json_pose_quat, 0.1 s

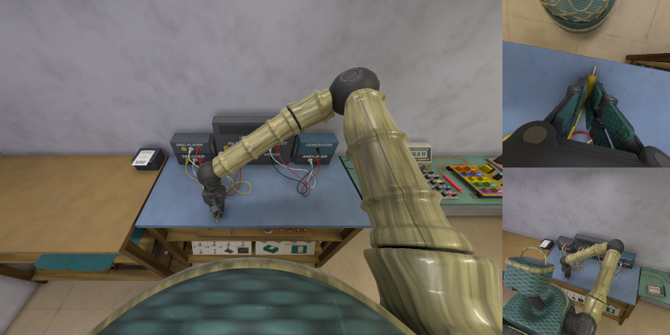R 507 141 19, -4 0 -100, 12 99 -1, 11. Base. Head 0 46. Camera 131 -1 678, 70 0 -72, 0 -100 0
{"arm": {"position": [0.507, 0.141, 0.019], "rotation": [0.020, -0.060, -0.998, 0.002], "gripper": 0.011}, "base": [0.000, 0.000, 0.000], "head": [-0.003, 0.801]}

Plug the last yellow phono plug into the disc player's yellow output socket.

{"arm": {"position": [0.507, 0.141, 0.030], "rotation": [0.020, -0.062, -0.998, 0.002], "gripper": 0.000}}
